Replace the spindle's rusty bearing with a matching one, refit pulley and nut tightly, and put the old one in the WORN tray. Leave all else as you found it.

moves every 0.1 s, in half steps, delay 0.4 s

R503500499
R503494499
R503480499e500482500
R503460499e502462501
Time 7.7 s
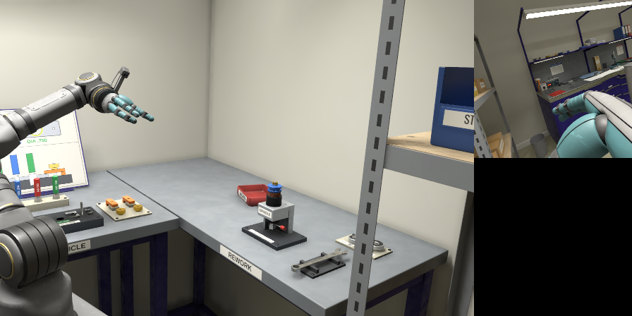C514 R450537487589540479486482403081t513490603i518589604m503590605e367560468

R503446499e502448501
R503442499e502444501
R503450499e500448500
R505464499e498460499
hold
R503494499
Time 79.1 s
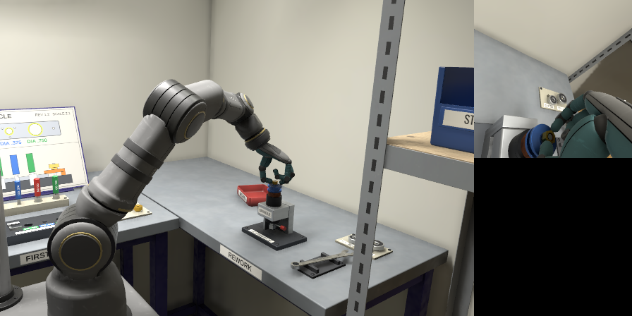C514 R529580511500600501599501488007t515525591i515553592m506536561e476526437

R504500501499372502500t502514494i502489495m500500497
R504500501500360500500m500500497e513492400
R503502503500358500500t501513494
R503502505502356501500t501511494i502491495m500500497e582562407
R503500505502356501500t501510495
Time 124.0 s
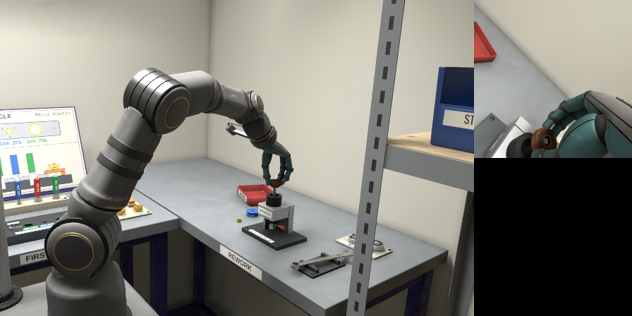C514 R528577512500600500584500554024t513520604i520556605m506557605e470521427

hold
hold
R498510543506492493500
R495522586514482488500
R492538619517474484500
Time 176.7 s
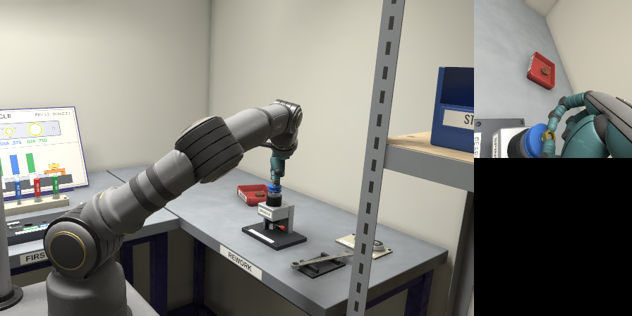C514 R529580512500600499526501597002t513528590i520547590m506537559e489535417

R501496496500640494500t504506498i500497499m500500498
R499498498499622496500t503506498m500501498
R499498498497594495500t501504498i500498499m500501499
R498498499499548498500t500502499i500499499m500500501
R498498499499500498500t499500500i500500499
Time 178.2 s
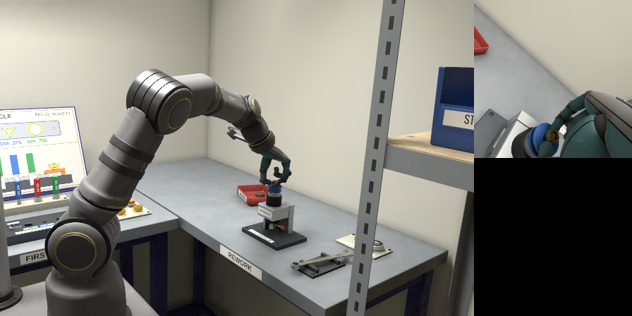C514 R528581511499600498585502553009t515523590i515553591m506537554e471521427

R501502502503380503500t500505500i500496500
R499504504502408501500
R498504501502454501500t500502500
R499502502500500500500t500503498i501497498m500500499
R502500501498556499500t501509495i502492495m500500497e484466456
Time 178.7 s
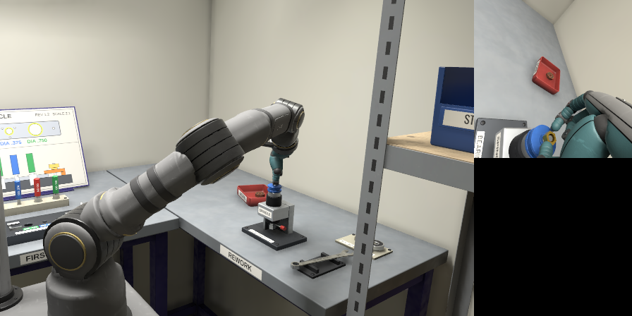C514 R529580512500600499498501600008t515524590i515554591m506536560e494541419

R502498501498602499500t501515492i502488493
R501498498500628500500t501514493m500500497
R499500498502638501500t501513494i500490495m500500497
R497502497500640500500t503513494
R497502497500642500500t505511495i496493497m500500497e377404564
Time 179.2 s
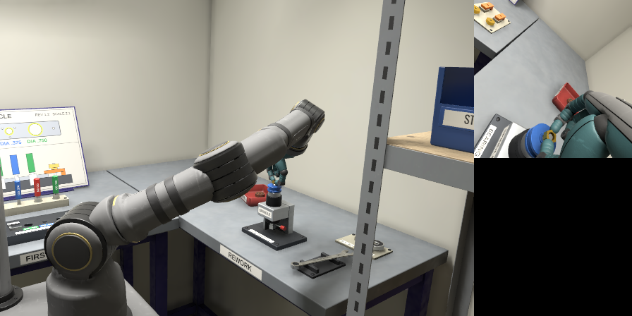C514 R529580512500600499470501596003t515527590i516549590m506537561e498548423

R499500498501644498500t506510496i495494497
R501496498501644496500t506507497i496496498m500500497
R501496496501644496500t506506498i498496499
R501496496499640496500t504505498i500497499m500500498e507526588
R499498498499620496500m500501498
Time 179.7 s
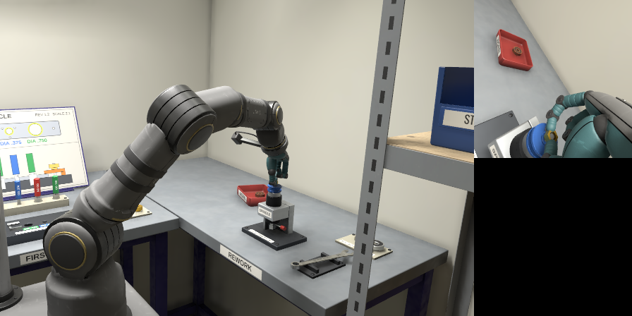C514 R529581511498600498563502578000t511529589i521546590m506537557e478525422

R499498498497594495500t501505498i500497499
R499498498497558497500t501504498
R501498498498530499500i500497499
Ri500498499
Rt500502500i500499500m500500501
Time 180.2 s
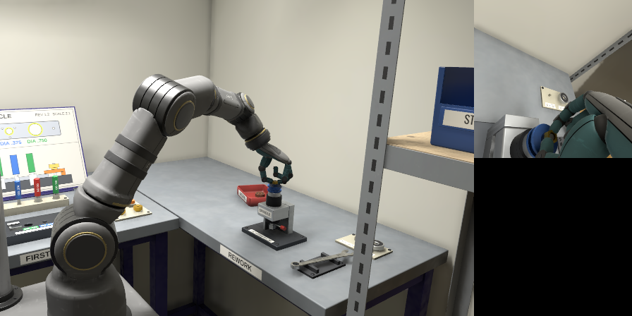C514 R528581511498600501599502489003t516528590i516549591m506537553e471524439

Rt500501500m500500503
Rm500499503
R500500500500494500500i500499499m500500501
R498500499500482500500t500501500i500500499m500500498
R500500500500454500500t500499500i500501500
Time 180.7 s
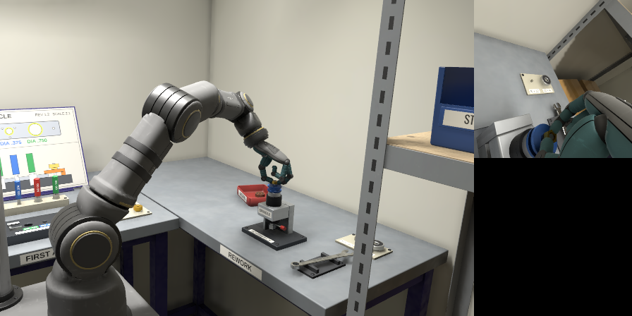C514 R528580511499600500593501464003t516527590i515549591m506538553e473528445

R502498501500414500500t500498500i500502500
R502500501500382500500t500497499i500502500e476460418
R502500499500366500500t500497500i500502500
R502500501500360500500t500498500i500502500
R502500501502358501500e551518413
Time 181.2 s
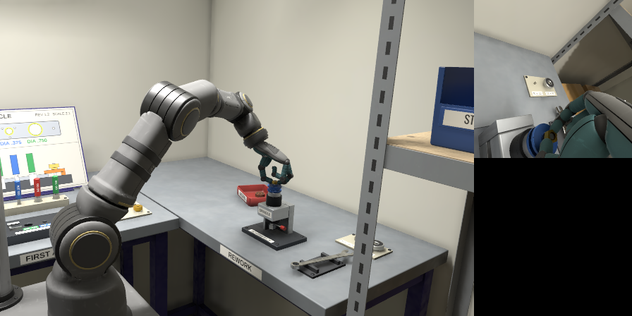C514 R528581511499600500596501473005t516527591i515550591m506537553e472526443

R503496503502358501500m500500502
R506494502504360501500i499501500m500499504
R506492502504358501500t499500500
R506494502504358501500m500500505
R504498501504370501500t499505500i500496500m499500506e589618539
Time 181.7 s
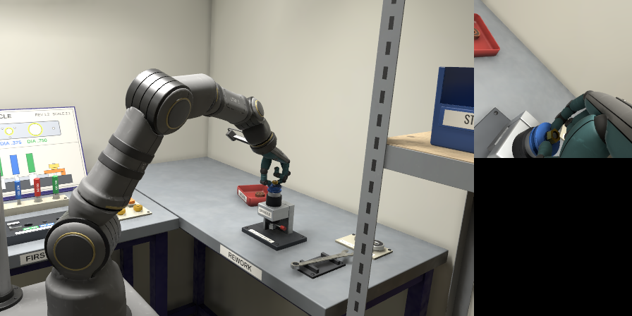C514 R528581511499600498579502562009t516524590i515553591m506537553e472522426

R501504502503392503500
R499504502501430502500m500500503
R499502502500476500500t500500499i500499499
R499500502498530499500t500506497i501494497m500500499
R502500501498582499500t501512493i502489493m500500497
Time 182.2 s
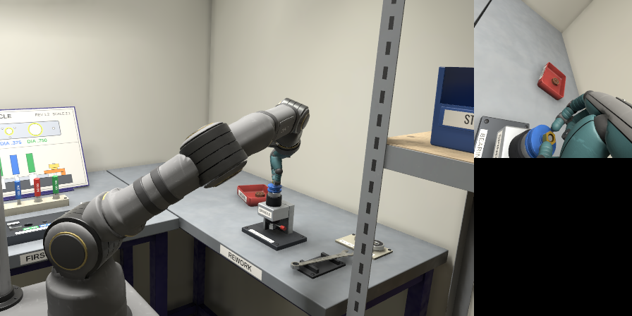C514 R529580512501600499488501599008t515524590i515554591m505536559e495543420

R501500498500616500500t502515492i503488493
R501500498501634498500t501513493i502491495m500500497e410386465
R499502498500640500500t501514493i502490495m500500497
R499502498500642500500t501513494
R499502498500642500500t501512495i501491496m500500497
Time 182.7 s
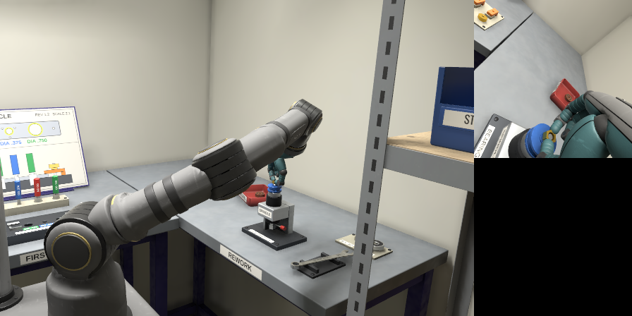C514 R529580512500600499478501598003t515527590i516548590m505536561e497546422

R501498498501642498500t502510496i501493497
R501496496501642496500m500500497e457490581
R501494496499644496500t504508497i501495498
R499496496499632496500m500501498
R499498498497610495500t503507497i500496498
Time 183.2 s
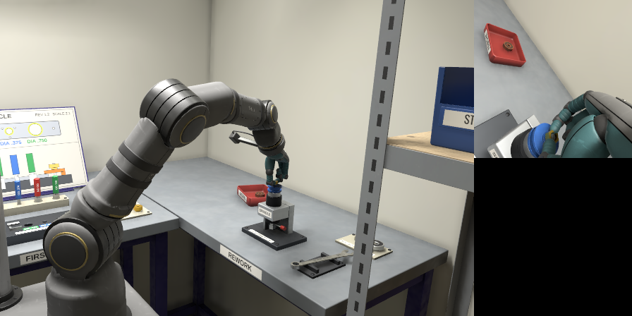C514 R529581511498600498571503571001t513528589i516548590m505536556e475523424

R498498499497570495500t501504499i500498499
R498498499499524498500t499500500i501499500m500499501
R498498499498472499500t499499500i501500500
R500498500500420500500t499498499i500501499e482466440
R500500500500384500500t500498499i500502499
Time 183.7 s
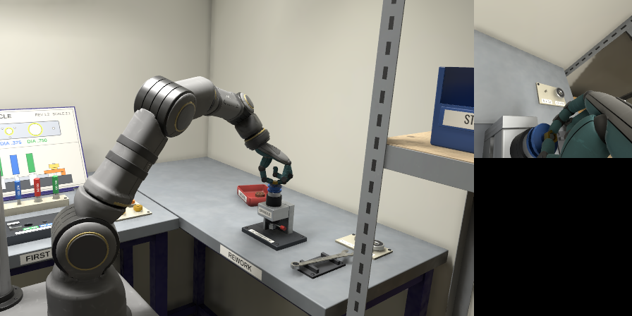C514 R528581511498600501598502481002t514528590i516548590m505537553e471525441

R502500501500364500500t500497500
R502500501500360500500i500501499e510488417
R503500503500358500500i500501500
R504496501502358501500t500501500
R506494502504358499500t500501500e620588425
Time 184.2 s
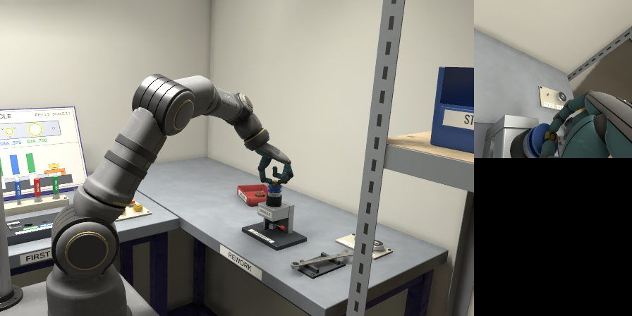C514 R528581511499600500600501504005t513526590i516551591m505536554e470523436

R506492502504358501500m500500501
R506494502504358501500t501500500i499501501m500500504
R504498501503370503500t501502500i498497501m500500508
R501504502501392502500t501505498i499497499
R499504502501430502500t502512495i501490495m500501502
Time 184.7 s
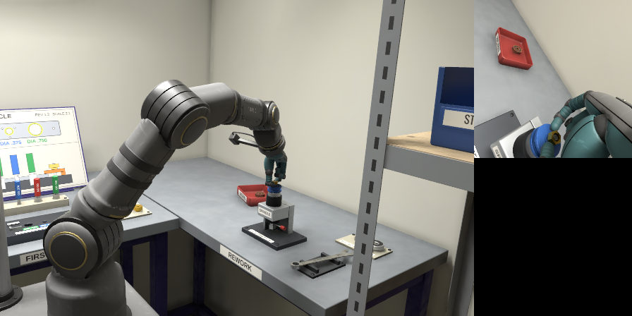C514 R528581511499600497556503583008t513524590i517553590m505536554e481527420

R498502501500476500500t503517491i503486491m500500498
R499500502500530500500t502516492i502488493
R499500502498580499500t502516492m500500497e469446443
R500500500500616500500
R498502499500636500500t502514493i499489494m500500497
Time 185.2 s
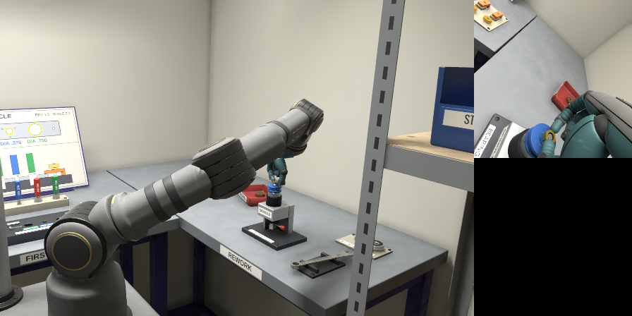C514 R529580512500600500464500593003t514527589i515549590m505536561e498548425

R496504499500642500500t502513493i499491495
R496506499500644500500t502512494i497493496m500500497
R496506499502644501500t504510495i495495497e384424574
R501502498502644499500t505509496i497495497
R504498495503646497500t504508497i500496498m500501499
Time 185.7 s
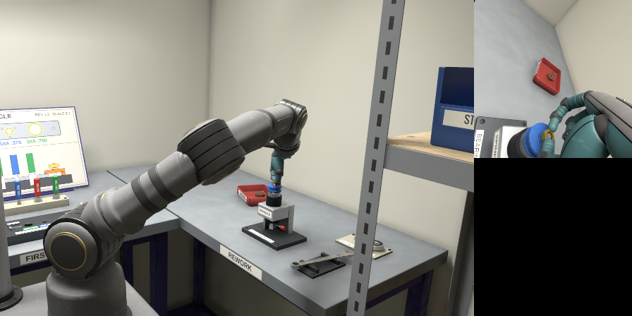C514 R529580512500600499515501599002t514528590i520548590m505536557e490536418

R502496494502646494500t503507497m500501499
R501496496500634494500m500501499
R501496496500610494500e524538574
R499496498499572496500t501504499i500497499
R499498498499526498500t499500500i500499500
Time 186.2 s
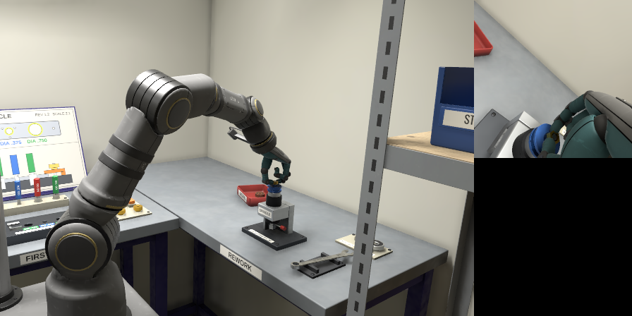C514 R528581511497600499593503537002t515528589i516549590m505537554e470521431

R499498498501472498500t500499500i500501500
R501498498500420500500t500498499i500501499
R502498499500384500500t500498500i500502499
R502498499500366500500t500498500
R502500501500360500500t500498500e508488417
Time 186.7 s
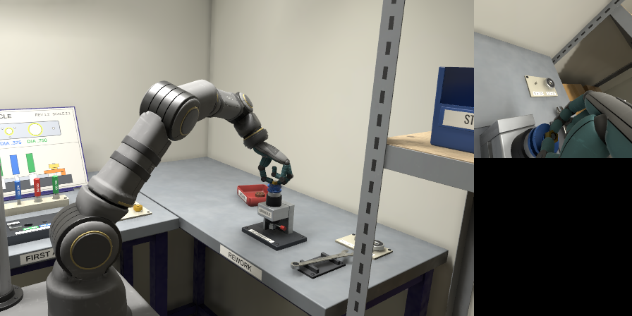C514 R528581511499600500595501469003t515528590i516550591m505538553e472527444

R504500501502360501500t500499500
R506498502502360501500
R506494502504358499500e620584425
R506492502506358500500m500499501
R506494502506358502500i500501501m500499504
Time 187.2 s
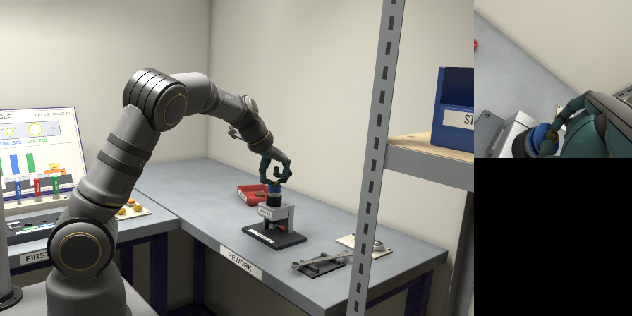C514 R528581511499600498590502544007t515525590i516553590m505538553e469521430

R504498501503370503500i499501501m500499506
R501504502501392502500t499499501
R499504502501424502500
R498504501500458500500
R498500499500482500500
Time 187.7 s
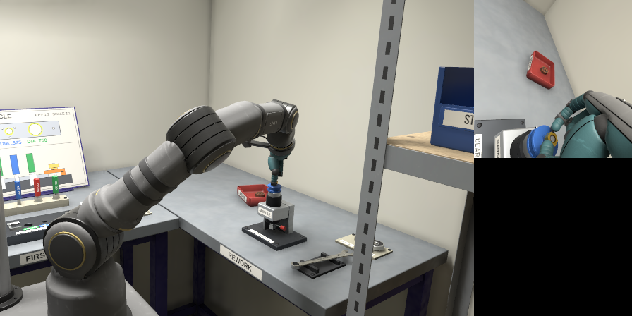C514 R528580512501600499508501600007t515525590i516553590m505537554e491537418

hold
hold
R500500500
Rt500503500i500498501m500500503
Rt500505500i500496501
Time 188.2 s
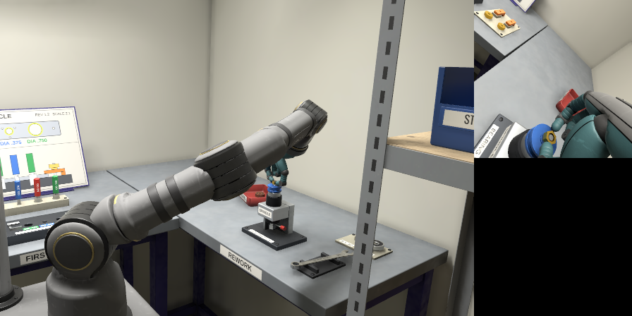C514 R528581512500600500456500590009t514524591i515554591m505536559e498549428

Rt500503499i500499500
Rt501508496i501494496m500501499
Rt502514493i503489493m500500497
Rt502516491i503488492
R499498502500502500500i502489494m500500497
R499498502500512500500t502516492i501488493m500500497
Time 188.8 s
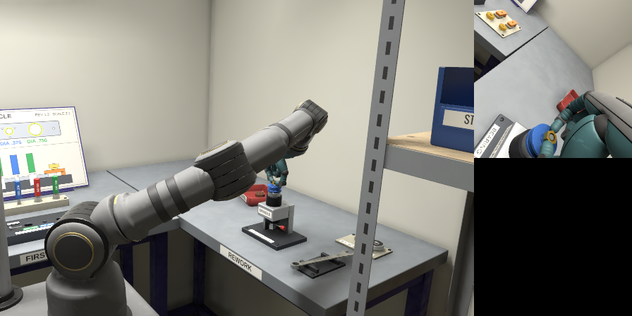C514 R528581512500600500456500590005t514526591i515551592m505536562e498549428

R501498502500530500500t502515493i502489494
R502498501498566499500t502513494i502490495m500500497e478456448
R502498501498604499500t501512494i500491495
R501498498500628500500t502511495i498493496m500500498
R501500498500640500500t502509495i500494496m500501498
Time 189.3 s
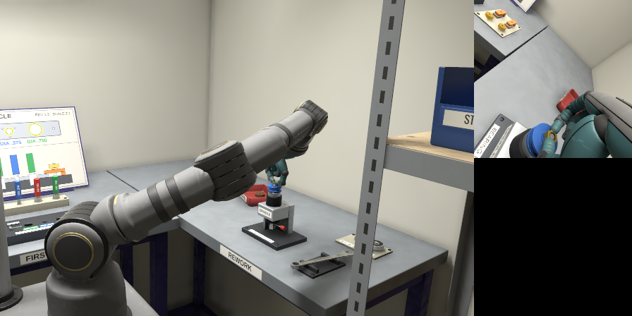C514 R528581512500600500457500591002t515528590i515549590m506537558e498549427

R501502498500642500500t502508496i501495497
R501502498500642500500t502507496i501496498e376412565
R501500496502642499500
R501496496503644497500t502507497i501495498
R501496496501644496500t502508497
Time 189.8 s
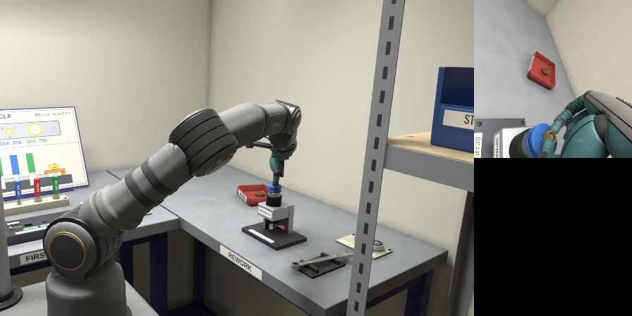C514 R529581512500600499526501596002t514528590i515549590m506537554e487532418

R501496496499642496500t502509497i501493498e510528584
R501496498499622496500
R501498498499594496500t502507497i501495498
R499498498499548496500t500503499i500498499
R498498499499502498500t500500499i500501499
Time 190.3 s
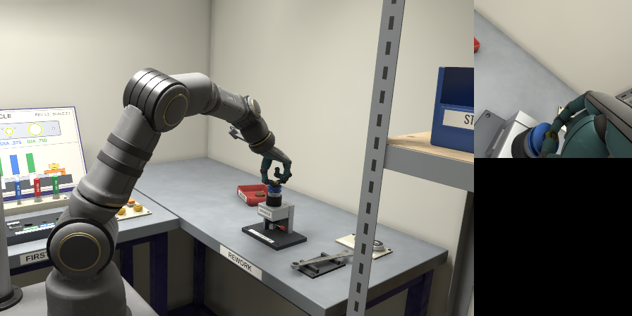C514 R528581511497600500596503527002t514528589i516549590m506538553e468521433

R500498500498444499500t500499499i500501499
R502498499500400500500t500498499i500502499
R502498499500372500500t500497500i500502499e477462416
R502500499500362500500
R502500501500360500500i500501500
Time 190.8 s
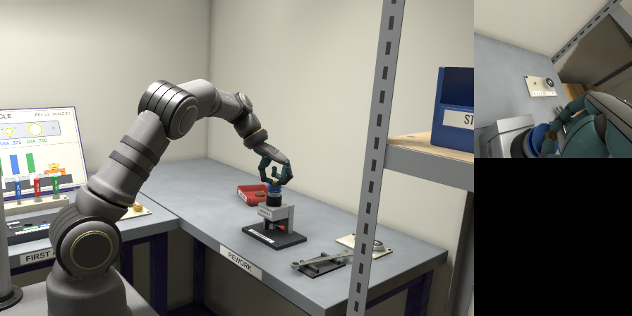C514 R528581511500600501595500470003t514528590i516550591m506538553e471526444

R504500501502358501500e569530416
R505496504504358501500
R508492502504358501500
R506492502504358501500i500499500
R504496501504362501500t501502501i500499502m500499509
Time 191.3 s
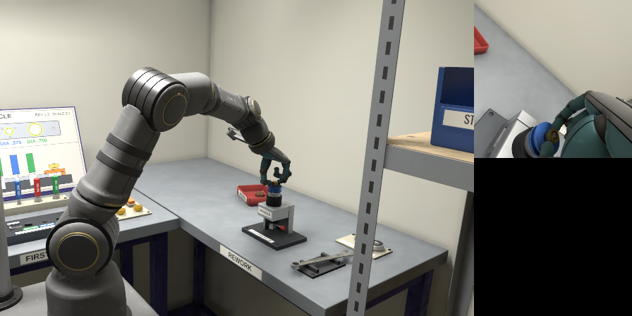C514 R528581511499600498585502553008t514524590i515553590m506538553e469520429

R501500502503380503500t501504501i500497502
R499504502503408503500
R499504502502454501500t500499500i499500500
R499502502500500500500t500503498i500497498m499500500e504506499
R500498500498556499500t500508495i501493495m500500498e481464459
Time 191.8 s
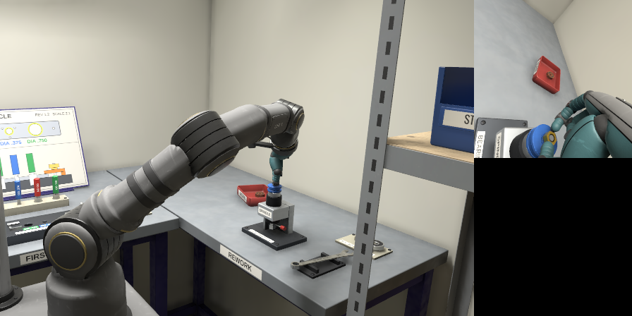C514 R528580512500600498498502600007t514525590i515552590m506537555e492538419

R501498498498600499500t501514493i502489493m500500497
R501498498500628500500t501512494i502491495
R499500498500638500500t502511495i502492496m500500497
R499502498500642500500i502491496
R499502498500642500500t502511495m500500497
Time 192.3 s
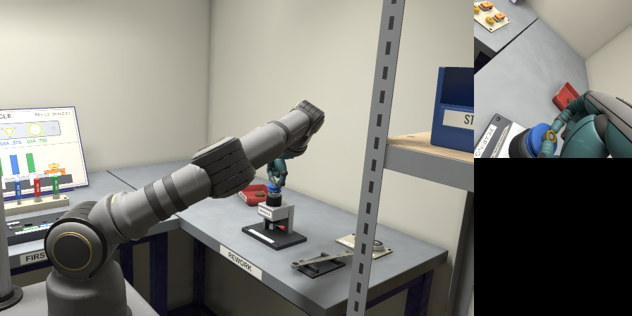C514 R529581512500600499471501596003t515526590i515548590m505536561e497546424

R499498498501642498500t503510496i500493497e402446577
R501496496501642496500t504508497i500494498m500500497
R499496496501644496500i500495498
R499496498500640494500t504507497i500495498m500500498
R498498499499622496500t503507498m500501498
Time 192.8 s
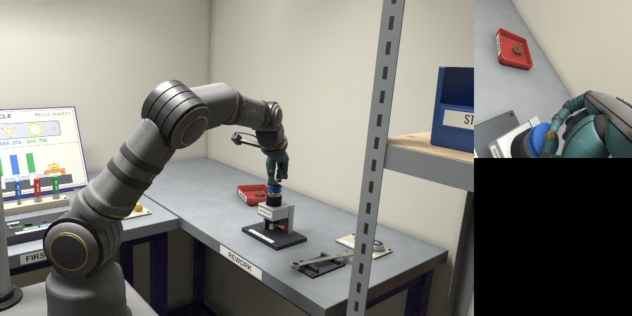C514 R529581511498600498563503578001t513528589i517547590m505536557e475523424

R498498499497594495500t501505498i500497498m500501499
R498498499499548498500t500502499i501499499m500500501
R498498499499500498500t499500500i501500500e504502499
R500498500498444499500t500499500i500501500
R502498501498400499500t500498500i500501500
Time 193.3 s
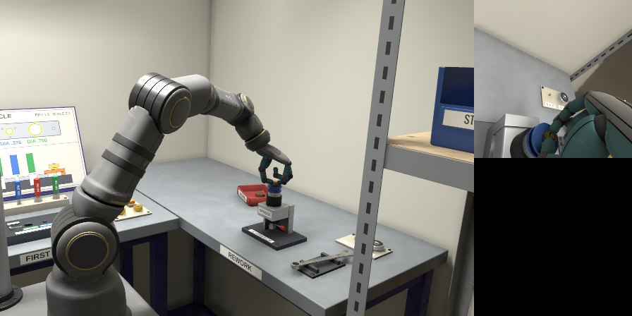C514 R528581511498600501599502489002t515528590i516548591m505537554e469524440

R502500501499372502500t500497499i500502499
R502500501500362500500t500497499
R502500501500358500500t500498500i500501499e524496419
R504500501502358499500t500500501
R506496502502358501500
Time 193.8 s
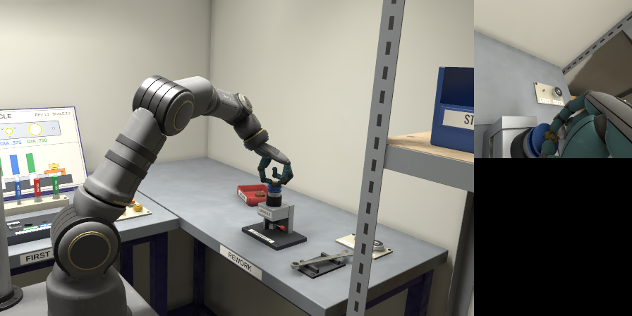C514 R528581511499600500600501495005t514526590i516551591m505537554e469523439

R506494502504358501500t500501500
R506494502504358501500
R504496501504362501500t501502501i499499502m500500508
R501500502503380503500t501500500i499501501e581610545
R499504502501408502500t501505498i500497499m500500505
